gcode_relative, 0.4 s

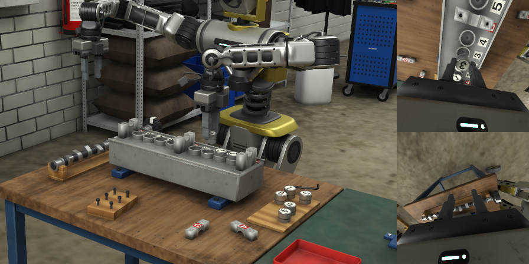R 390 -350 227, 0 0 -100, -100 0 0, 40. L 426 202 176, 0 1 -100, -99 -16 0, 32. Base. Camera 1742 1293 738, -72 -62 -31, -66 75 4

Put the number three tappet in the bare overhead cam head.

T2 G91 G1 X-0.3 Y-4.6 Z-11.8 A-0.3 B0.1 C-1.2 S25.9
